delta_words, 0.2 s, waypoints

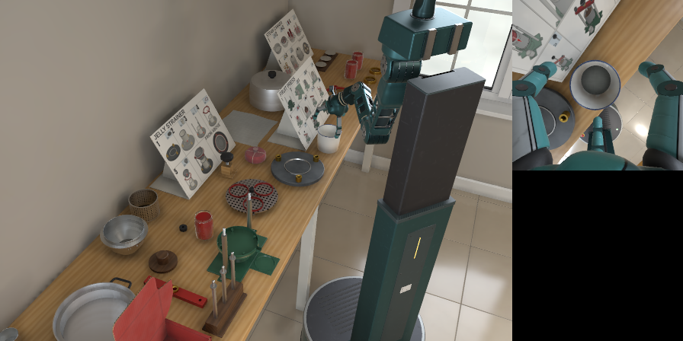R 340 1204 1916, -8 94 34, 95 17 -25, 134, tips 0 -75 152, 65 38 153, -65 38 153. Base. Camera 2144, 0 61 79, 100 0 0

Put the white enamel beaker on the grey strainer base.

R left 2 down 23 near 2 tipaway 0 close 6t500502500i499499500m501499500 B500500500
